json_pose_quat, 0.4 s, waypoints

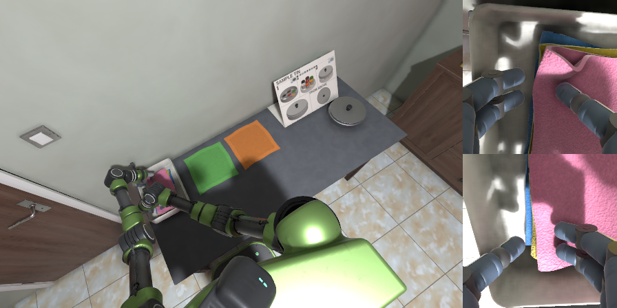R 578 219 841, 12 3 -99, -5 -100 -4, 28, tips 0 -23 146, 12 22 147, -12 22 147. L 751 209 842, 17 -1 -98, -5 -100 0, 29, tips 0 24 145, 12 -22 147, -12 -22 146. Base. Camera 72 -84 1980, 44 -15 -89, -50 -86 -10
{"right": {"position": [0.578, 0.219, 0.841], "rotation": [0.018, -0.998, 0.028, -0.061], "gripper": 0.028, "thumb": [0.000, -0.023, 0.146], "index": [0.012, 0.022, 0.147], "middle": [-0.012, 0.022, 0.147]}, "left": {"position": [0.751, 0.209, 0.842], "rotation": [0.002, 0.996, -0.025, 0.088], "gripper": 0.029, "thumb": [0.000, 0.024, 0.145], "index": [0.012, -0.022, 0.147], "middle": [-0.012, -0.022, 0.146]}, "base": [0.000, 0.000, 0.000]}

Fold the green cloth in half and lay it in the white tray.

{"right": {"position": [0.570, 0.208, 0.910], "rotation": [0.056, -0.996, 0.022, -0.063]}, "left": {"position": [0.742, 0.198, 0.912], "index": [0.012, -0.023, 0.146]}}
